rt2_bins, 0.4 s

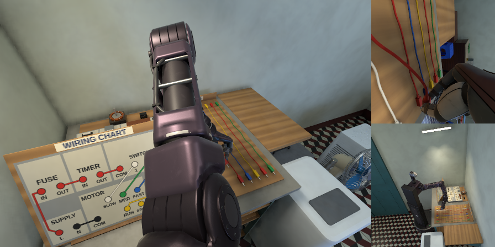R -12 -490 80, -32 56 -77, -80 -59 -10, 2, tips 13 28 104, 13 48 105, 6 38 53, -8 34 48, -18 34 44. Base. Head -80 42. Camera 64 -86 604, 13 -73 -67, -98 -17 0

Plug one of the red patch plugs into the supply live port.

0 137 110 158 93 90 154 255 128 128 128 128 128 128 128 128 128 128 128 128 128 128 128 128 128 128 128 128
